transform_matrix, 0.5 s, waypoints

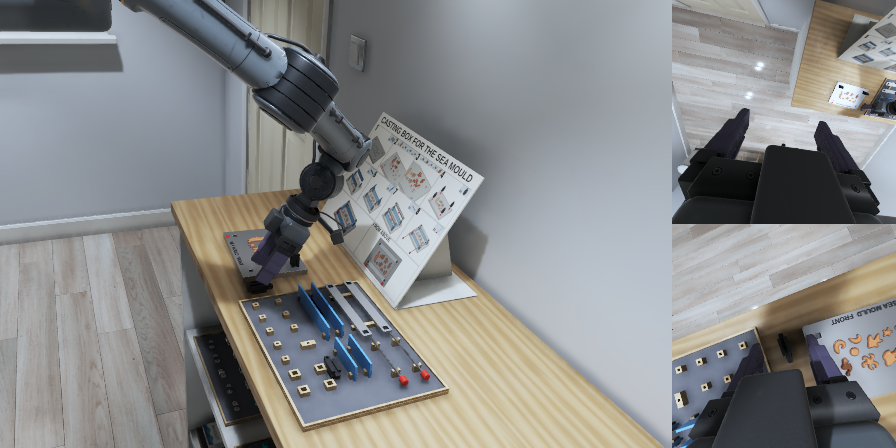R 322 -169 54, -50 10 -86, 19 98 0, 63. L 440 374 555, 0 0 -100, 0 -100 0, 94. Base. Camera -6 -1152 665, 39 81 -44, 91 -40 8
right matrix: -0.842 0.191 -0.504 0.322 0.164 0.982 0.097 -0.169 0.514 -0.001 -0.858 0.054; gripper: 0.063
left matrix: 1.000 0.000 0.000 0.440 0.000 -1.000 0.001 0.374 0.000 -0.001 -1.000 0.555; gripper: 0.094
base: 0.000 0.000 0.000

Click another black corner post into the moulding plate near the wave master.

right matrix: -0.823 0.002 -0.569 0.324 0.004 1.000 -0.002 -0.171 0.569 -0.004 -0.823 0.052
left matrix: 1.000 0.000 0.000 0.440 0.000 -1.000 0.000 0.374 0.000 0.000 -1.000 0.554
